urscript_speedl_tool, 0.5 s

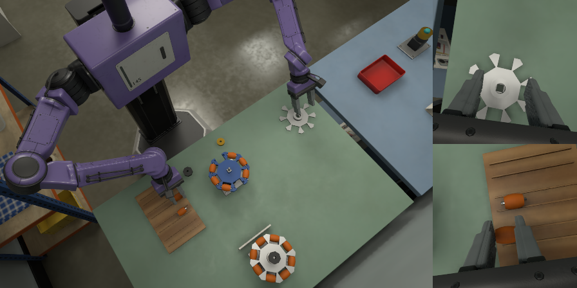R -172 1072 217, 26 89 -37, -81 0 -58, 29. L 306 1027 558, 26 87 -43, -85 0 -53, 57. Base. Camera 1133, -3 93 37, 100 3 0

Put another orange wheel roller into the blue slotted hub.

speedl(in_tool([0.156, -0.209, -0.065, -0.01, 0.09, 0.02]), a=5) # right
rq_move(207) # right
speedl(in_tool([0.000, 0.000, 0.000, 0.00, 0.00, 0.00]), a=5) # left
rq_move(100) # left
set_base([0.000, 0.000, 0.000])
